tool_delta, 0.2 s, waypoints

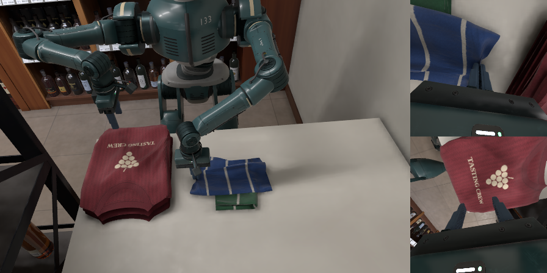R -334 678 725, -1 100 1, 4 1 -100, 60. L -84 864 616, 3 100 0, -100 3 0, 2. Base. Camera 1678, -4 73 68, 100 6 0

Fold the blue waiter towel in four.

R501501500 L500495492501500500499 B500500500
